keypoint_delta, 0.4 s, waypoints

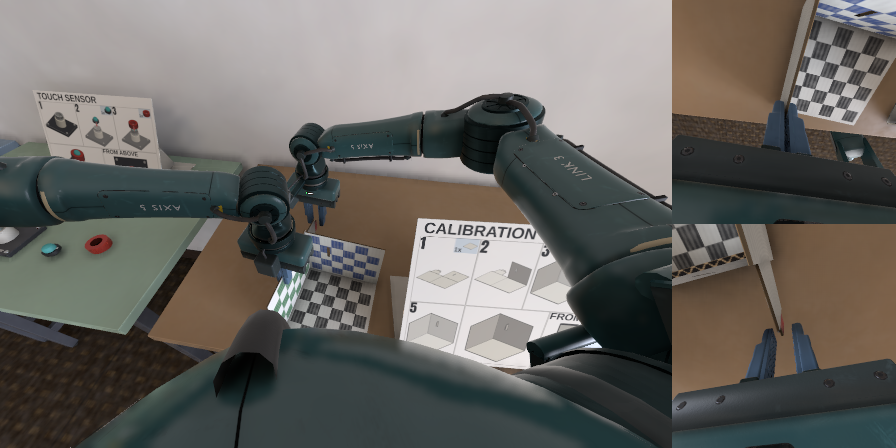R -49 450 420, 0 100 0, -96 0 28, 20. L -100 420 240, -3 100 1, 96 3 -27, 2. Base. Camera 561, 0 75 67, 100 0 0

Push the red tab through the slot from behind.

R500499500496500501505500499 L502507499492500503501500500 B500500500
